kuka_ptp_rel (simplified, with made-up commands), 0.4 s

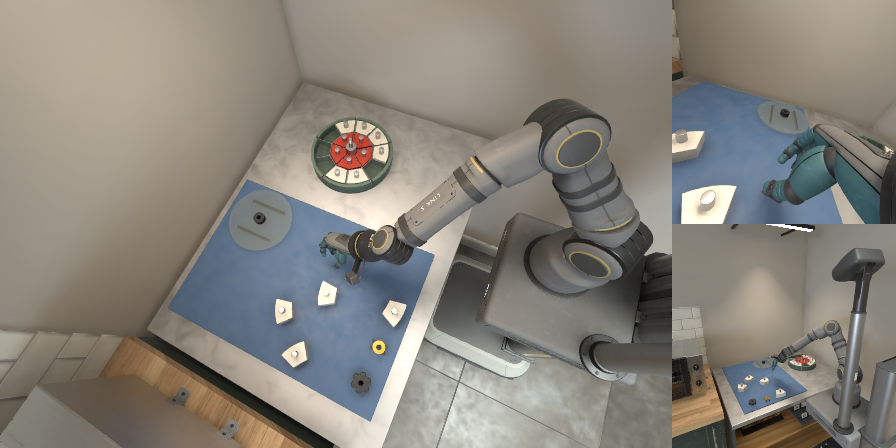R joints 21 39 54 110 -101 36 131, 545 204 100, 17 39 -91, 92 -39 1, 16, tips 13 19 105, 13 60 106, 5 37 62. Torso joints 581. Base. Camera 374 345 855, 24 -28 -93, -90 -43 -10

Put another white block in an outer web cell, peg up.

PTP_REL {A1 -13.57, A2 5.35, A3 -1.69, A4 -6.17, A5 1.79, A6 13.99, A7 11.63}
